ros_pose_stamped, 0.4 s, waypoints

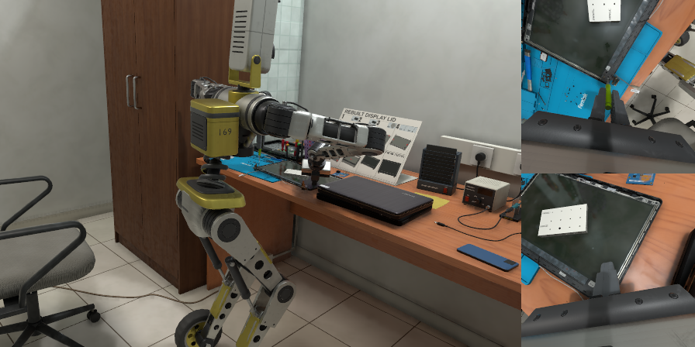R 407 46 772, 37 50 -78, 79 -61 -2, 0. L 301 317 873, -1 3 -100, -88 -47 0, 10. Base. Camera -671 -1324 1320, 49 82 -29, 86 -50 4
right_pose: {position: {x: 0.4066, y: 0.0457, z: 0.7716}, orientation: {x: -0.849, y: -0.411, z: -0.295, w: 0.154}}
right_gripper: {position: 0.0000}
left_pose: {position: {x: 0.3013, y: 0.3173, z: 0.8733}, orientation: {x: -0.858, y: 0.513, z: 0.011, w: 0.008}}
left_gripper: {position: 0.0102}
base: {forward: 0.0000, left: 0.0000, turn_left: 0.000}

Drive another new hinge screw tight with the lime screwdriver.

right_pose: {position: {x: 0.4067, y: 0.0465, z: 0.7696}, orientation: {x: -0.849, y: -0.411, z: -0.294, w: 0.154}}
left_pose: {position: {x: 0.3014, y: 0.3176, z: 0.8666}, orientation: {x: -0.859, y: 0.513, z: 0.011, w: 0.008}}
left_gripper: {position: 0.0002}
base: {forward: -0.0001, left: 0.0000, turn_left: 0.000}
